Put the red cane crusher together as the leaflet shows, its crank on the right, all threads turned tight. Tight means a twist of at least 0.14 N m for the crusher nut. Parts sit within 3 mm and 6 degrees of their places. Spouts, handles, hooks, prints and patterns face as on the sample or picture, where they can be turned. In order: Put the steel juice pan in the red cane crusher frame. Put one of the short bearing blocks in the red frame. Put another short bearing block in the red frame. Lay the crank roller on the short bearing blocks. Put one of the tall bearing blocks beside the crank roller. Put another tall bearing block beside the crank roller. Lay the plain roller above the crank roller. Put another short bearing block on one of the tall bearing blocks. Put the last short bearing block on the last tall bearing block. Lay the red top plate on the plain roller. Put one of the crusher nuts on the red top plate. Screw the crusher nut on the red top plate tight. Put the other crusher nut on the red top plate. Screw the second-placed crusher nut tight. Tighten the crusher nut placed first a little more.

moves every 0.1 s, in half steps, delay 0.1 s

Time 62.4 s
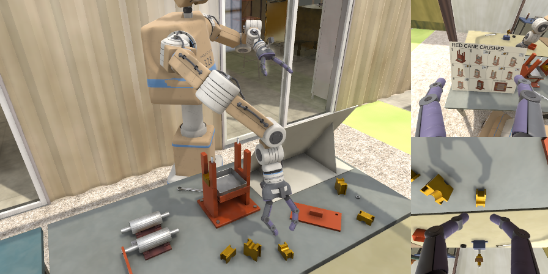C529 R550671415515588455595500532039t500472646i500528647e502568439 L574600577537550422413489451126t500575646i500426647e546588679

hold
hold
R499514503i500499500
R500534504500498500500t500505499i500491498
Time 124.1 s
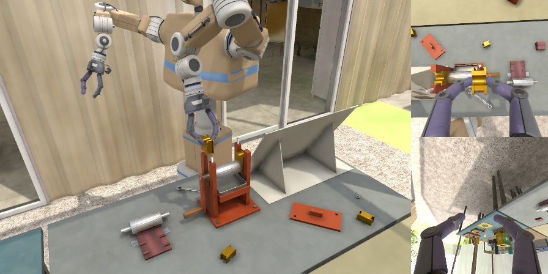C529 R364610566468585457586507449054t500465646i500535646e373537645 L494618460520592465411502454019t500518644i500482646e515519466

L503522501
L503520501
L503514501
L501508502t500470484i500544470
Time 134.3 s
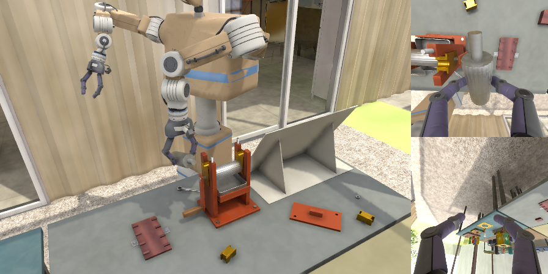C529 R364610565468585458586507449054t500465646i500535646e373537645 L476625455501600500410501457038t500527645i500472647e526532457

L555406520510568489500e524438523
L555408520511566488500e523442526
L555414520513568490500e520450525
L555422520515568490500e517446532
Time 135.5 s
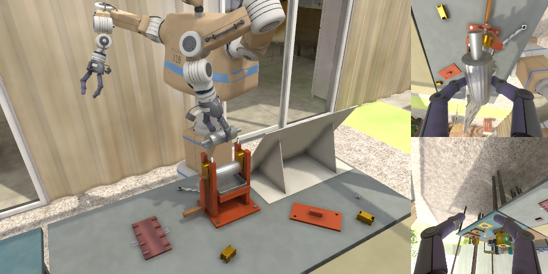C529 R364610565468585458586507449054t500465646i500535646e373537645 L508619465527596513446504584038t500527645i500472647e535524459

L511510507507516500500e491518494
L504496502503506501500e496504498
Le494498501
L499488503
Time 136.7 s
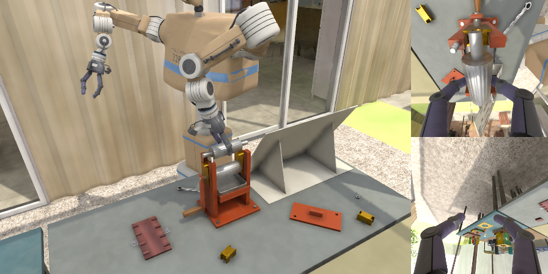C529 R364610565468585458586507449054t500465646i500535646e373537645 L509630466530594514456500590038t500527645i500472647e532532455

L501514502e488524496
L501510502e487514499
L501512502e486514500
L499508503e488508500
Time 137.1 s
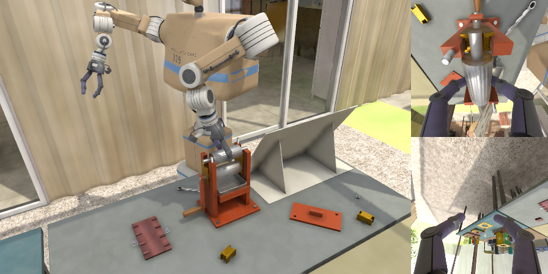C529 R364610565468585458586507449054t500465646i500535646e373537645 L509636466530594514456501590038t500527645i500472647e531537454

L499502503e489504502
Le491502501
L501492502
hold
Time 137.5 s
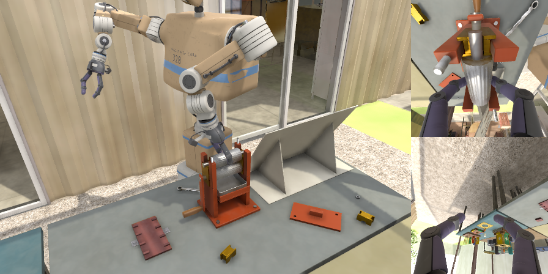C529 R364610565468585458586507449054t500465646i500535646e373537645 L509638466530594514456500590038t500527645i500472647e530538454

hold
L502496503t500483494i500527490
Lt500501500i500501500
Lt500502500i500498500
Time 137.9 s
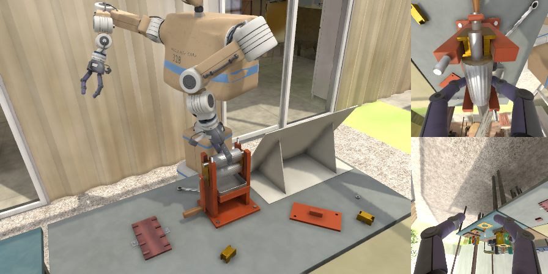C529 R364610565468585458586507449054t500465646i500535646e373537645 L509638466530594514456501590039t500527645i500472647e530538454

Lt500504500i500496500
Lt500506500i500494499
Lt500506500
Lt500503501i500497500
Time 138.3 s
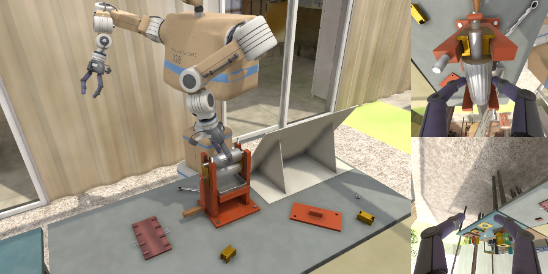C529 R364610566468585457586507449054t500465646i500535646e373537645 L509638467530594514456501590050t500533645i500467647e530538454

hold
L503492501
L503482501500498500500
L503468498496490500500t500495500i500505500
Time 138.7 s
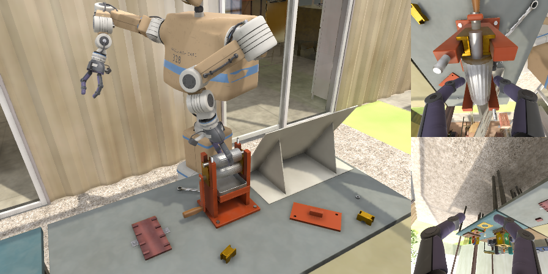C529 R364610565468585458586507449054t500465646i500535646e373537645 L509637466530594514456501590054t500535646i500465647e531537454

L503454493491478501500
L503444486484464501500t500495500i500505500
L503438482479452501500t500498500i500502500
L505436478476444503500t500492498i500511498
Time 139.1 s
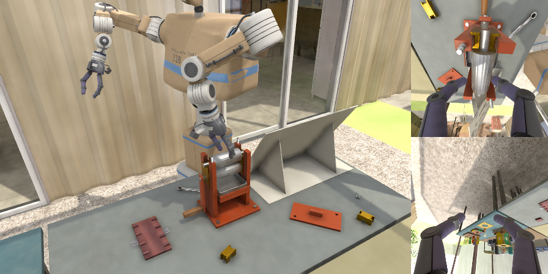C529 R364610565468585457586507449054t500465646i500535646e373537645 L509628464527596512440507579044t500530646i500469647e537531456

L506434475477438505500t500499500i500501500e540466515
L506438475477436505500i500501500e536466515
L504444476478436507500e531464519
L504460476479438508500i500499500e528476515
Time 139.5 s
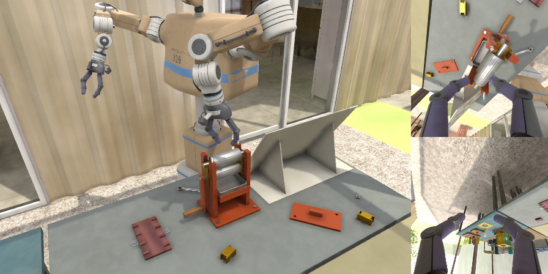C529 R364610565468585457586507449054t500465646i500535646e373537645 L509615459519598506411515544038t500528646i500473646e546524459

L505484473482436509500e526494507
L505512471484436508500
L505536466483436511500
L505550466484436512500
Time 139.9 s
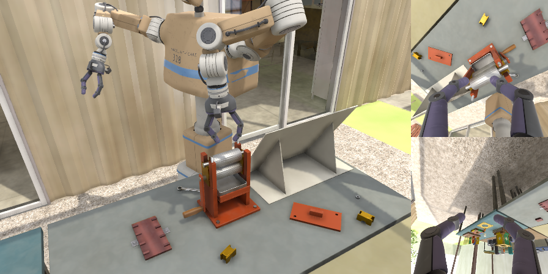C529 R364610566468585457586507449054t500465646i500535646e373537645 L510614453511599500401511497040t500528646i500472646e552526459

L505554466485436514500
L507556465485436514500
L508556467488436515500
L506554468489436516500e522552491
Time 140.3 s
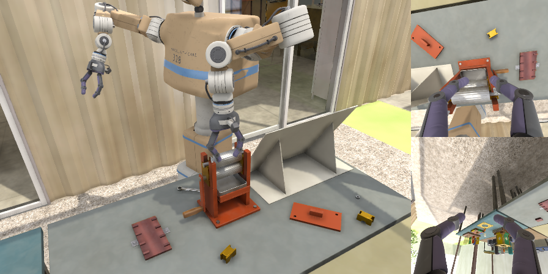C529 R364610565468585457586507449054t500465646i500535646e373537645 L510626445503600493412500452040t500528646i500472646e556535456

L503554467490436518500e525560491
L503554467491436520500e527564495
L505554466492436521500e528562499
L506554468494436520500e524554501
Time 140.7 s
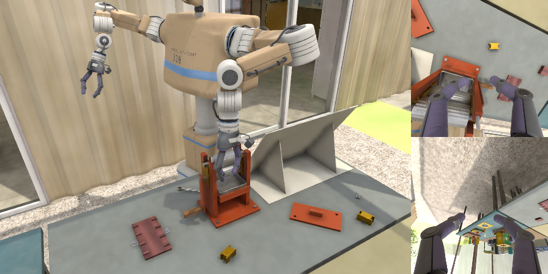C529 R364610565468585458586507449054t500465646i500535646e373537645 L510638437495599487444487418040t500528646i500472646e562548455

L505554466495436522500e518540503
L503552467496438524500
L503552467499438524500
L503554467500438526500
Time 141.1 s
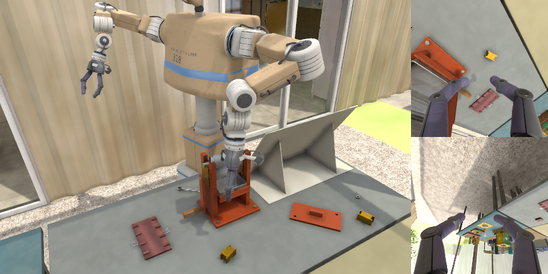C529 R364610565468585458586507449054t500465646i500535646e373537645 L511650430488597481489479403040t500528646i500472646e565556456

L505556466501438528500
L503554467501440528500
L503554467504440528500
L503552470505442530500
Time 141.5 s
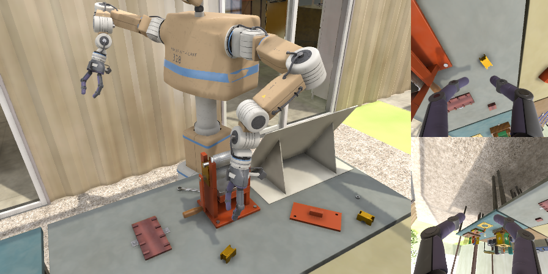C529 R364610565468585458586507449054t500465646i500535646e373537645 L512662422480595475536483408040t500528646i500472646e566562456

L503550470505444530500
L501542476504452526500
L498530482503464520500
L499518491503478512500
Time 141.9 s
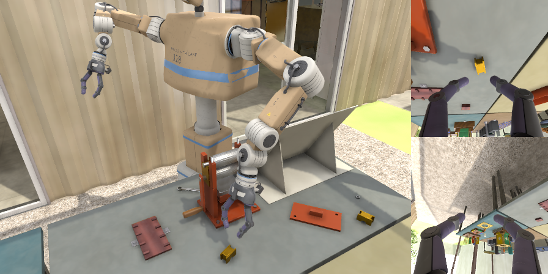C529 R364610565468585458586507449054t500465646i500535646e373537645 L512672415473591469570496428040t500528646i500472646e565568457

L499506498501492506500
L498498501
hold
hold
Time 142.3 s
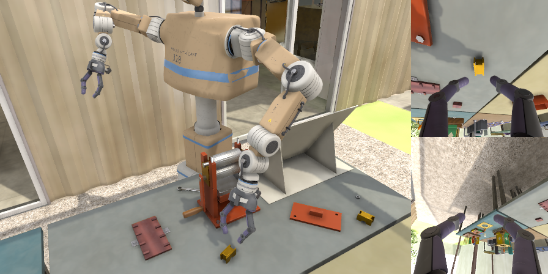C529 R364610565468585458586507449054t500465646i500535646e373537645 L512674414472591469574500433040t500528646i500472646e565569457

hold
hold
L499496503
hold
L499496503
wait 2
L502516503t500497499i500503499
L502536503t500490498i500513497e472518494
L503550505t500496499i500505499
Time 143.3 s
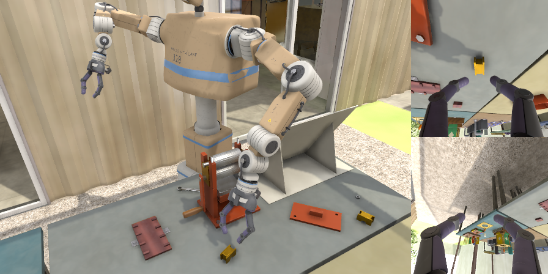C529 R364610565468585458586507449054t500465646i500535646e373537645 L512677415472591469574500433036t500527646i500474646e562571456

L502548503t500490497i500514496
L502538503t500504501i500495502
L501520502
L502508503
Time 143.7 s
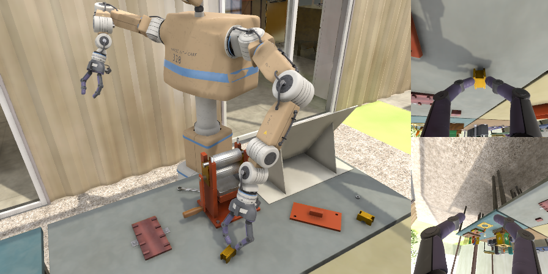C529 R364610565468585458586507449054t500465646i500535646e373537645 L512686415472591469574500433024t500521645i500481645e558576456

hold
hold
L499496503t500496500i500505500
Li500505500
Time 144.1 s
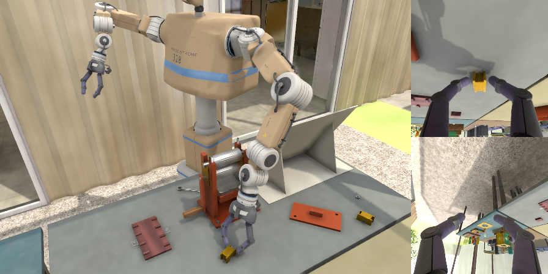C529 R364610565468585458586507449054t500465646i500535646e373537645 L512687415472591469574500433032t500525646i500476647e558576456

Lt500496500i500505500
Lt500496500i500505500
Lt500496500i500505500
Lt500499500i500501500
Lt500488495i500519492
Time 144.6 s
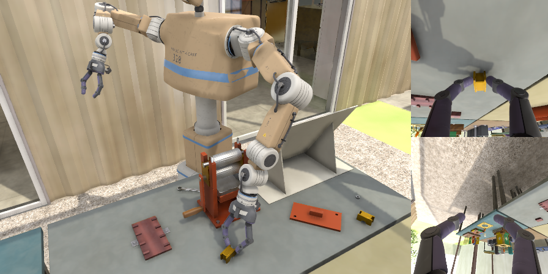C529 R364610565468585458586507449054t500465646i500535646e373537645 L512687415472591469574500433023t500520646i500481647e558576456

Lt500476488i500535480
Lt500468482i500545470
Li500543471
Li500544471
hold
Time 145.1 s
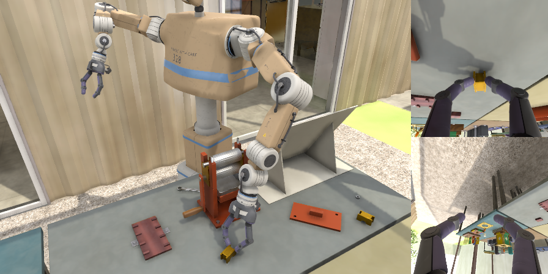C529 R364610565468585458586507449054t500465646i500535646e373537645 L512687415472591469574500433019t500518645i500483646e558576456

Lt500470484
L501494502
L499484503
L496470505501500502500
L487446506505496504500
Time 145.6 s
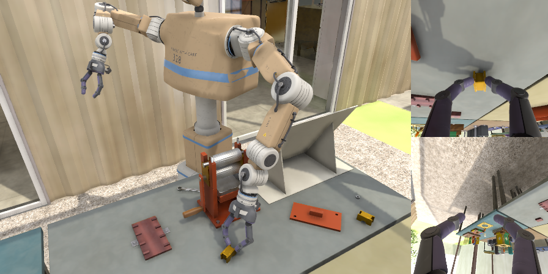C529 R364610565468585458586507449054t500465646i500535646e373537645 L512685415472591469574500433019t500518645i500483646e559575456

L479426511510490505500
L467404516517484508500
L456392520524482511500
L447384524528478511500
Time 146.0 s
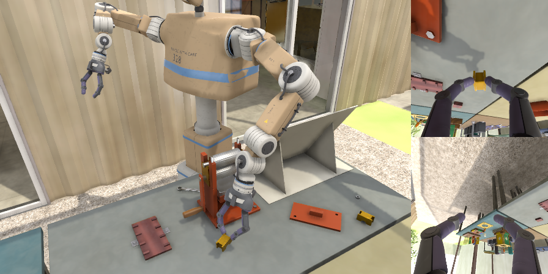C529 R364610565468585458586507449054t500465646i500535646e373537645 L506670418469592475579509439019t500518645i500483646e564566456

L444384531530478510500e489454490
L440390535529476508500
L437396542528476506500
L428406550522476505500
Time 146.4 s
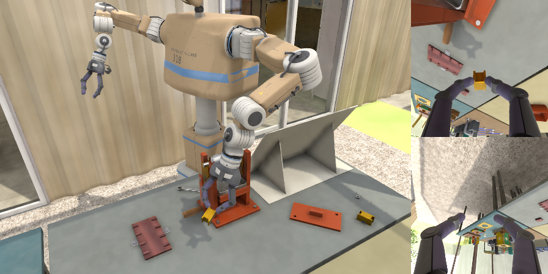C529 R364610565468585458586507449054t500465646i500535646e373537645 L494647424466593488586525457019t500518645i500483646e562557455

L420420557517476504500
L411432565509472504500
L409444569502472503500e426470487
L403446575497472499500e397466489
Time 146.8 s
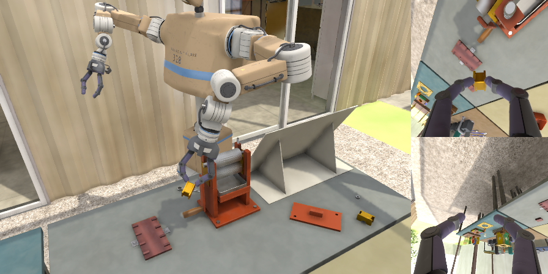C529 R364610565468585458586507449054t500465646i500535646e373537645 L478632436466593490592531476019t500518645i500483646e551552452

L406448576493470493500e369460497
L402446580487468482500e326436519
L405448578483466473500e293408561
L410450575477466467500e288404607
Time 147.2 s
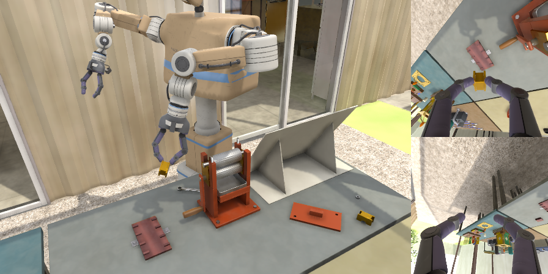C529 R364610565468585458586507449054t500465646i500535646e373537645 L458622451477595478597522494019t500518645i500483646e517539457

L417452571474468467500e303422645
L436460559477474474500e350456641
L457472541483482485500e403484613
L482484521490492492500e450498564
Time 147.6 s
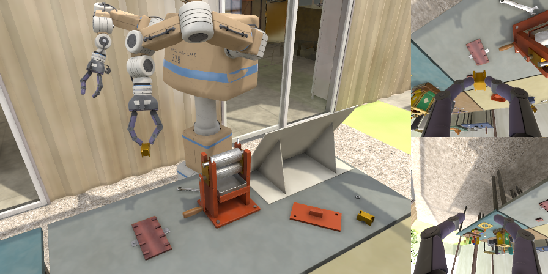C529 R363611566468585457586507449054t500465646i500535646e373537645 L442614464504592460599502514019t500518645i500483646e486528483

Le479502527
L504498500
hold
hold
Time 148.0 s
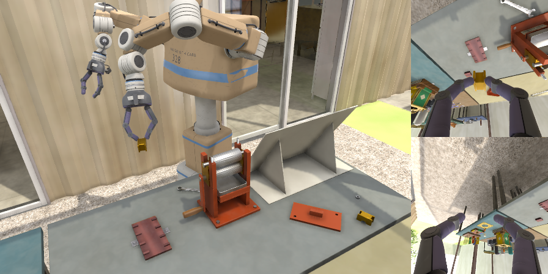C529 R364610565468585458586507449054t500465646i500535646e373537645 L441613465507591458599500516019t500518645i500483646e484528486

hold
hold
L507498500
hold
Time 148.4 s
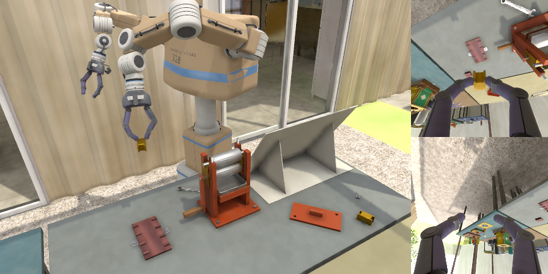C529 R363610566468585457586507449054t500465646i500535646e373537645 L441613465507591458599500516019t500518645i500483646e484528486

hold
hold
B500500501
B496501509
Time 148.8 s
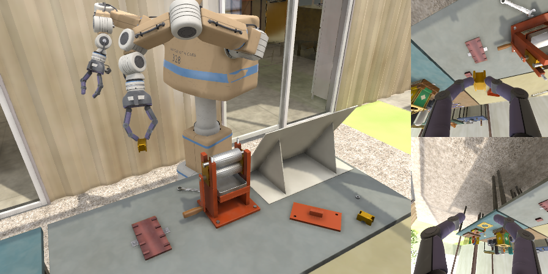C529 R363610566468585457586507449054t500465646i500535646e373537645 L441613465507591458599500516019t500518645i500483646e484528486

B490503525
B484504544
B479505557
B476506564
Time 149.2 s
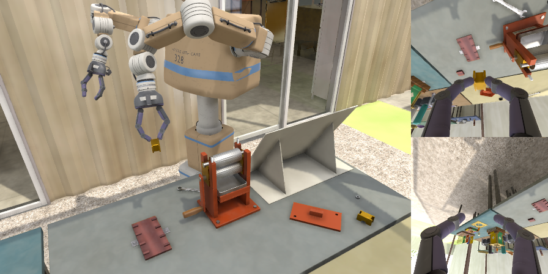C529 R371610554473585454591507459054t500465646i500535646e372537634 L459613463511591459596500527019t500518645i500483646e500527488

B476506565
B478506560
B482505549
B488504533
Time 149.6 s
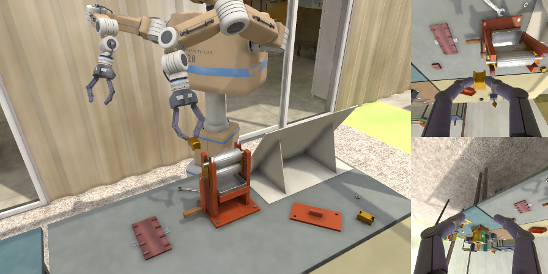C529 R385610539481585450596507475054t500465646i500535646e372537618 L487613464518591462590500543019t500518645i500483646e522528496

B495501514
hold
hold
L502496503
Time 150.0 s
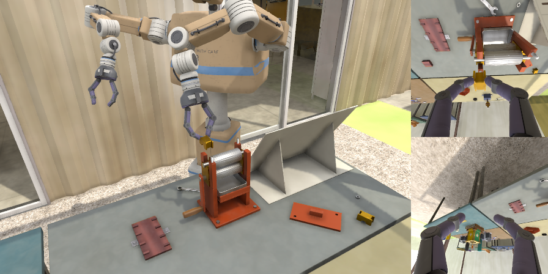C529 R386611537482585450597507477054t500465646i500535646e372537616 L490613464519591462589500545019t500518645i500483646e525528498

hold
hold
hold
hold
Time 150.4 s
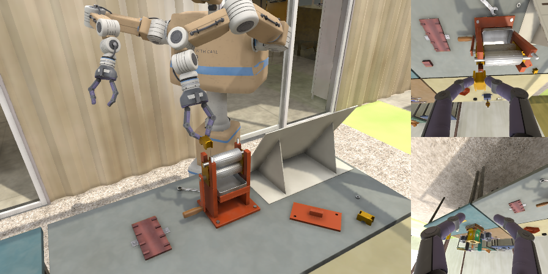C529 R387610537482584450597507477054t500465646i500535646e372537616 L491613464519591462589500545019t500518645i500483646e526528497

hold
L505510504494500499500e488504507
L508524505489500497500e480508513
L508536505488500496500e474518511
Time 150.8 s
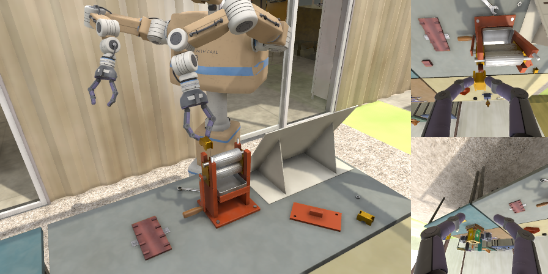C529 R386610537482585450597507477054t500465646i500535646e372537616 L491616465520589459589501545019t500518645i500483646e524528499

L507540503491500496500
L506538501
L506532501497500499500
L504522502
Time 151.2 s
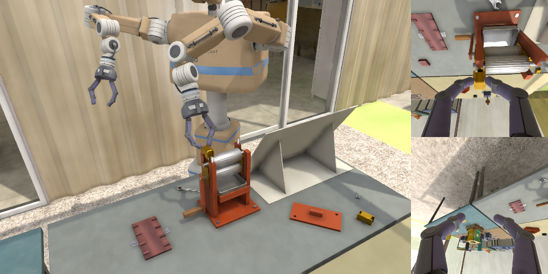C529 R386610537482585450597507477054t500465646i500535646e372537616 L492624465522587455589501545019t500518645i500483646e521533499

L504512502
L504506502
L504502502
L503500501
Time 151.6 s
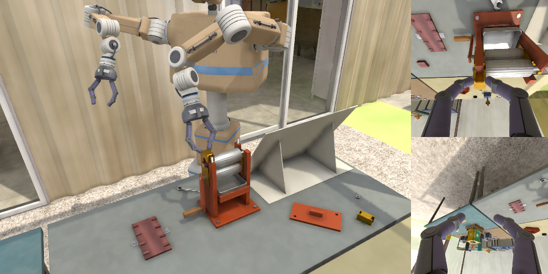C529 R386610537482585450597507477054t500465646i500535646e372537616 L492627465522587455589501545019t500518645i500483646e520535498

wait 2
L504496502
hold
L504500502
L502506503498502501500
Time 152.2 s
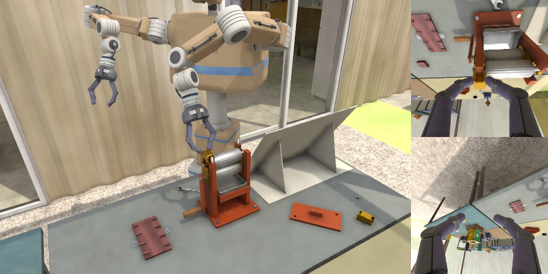C529 R386610537482585450597507477054t500465646i500535646e372537616 L492627465522587455589501545019t500518645i500483646e520535498

L504512502
L504516502498500501500
L504514502
L504508502
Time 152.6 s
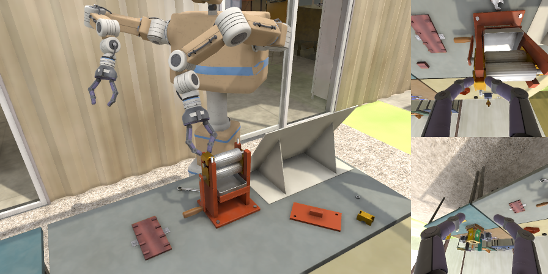C529 R386610537482585450597507477054t500465646i500535646e372537616 L492630465521586454590502544019t500518645i500483646e519538498

L504502502
hold
hold
hold
hold
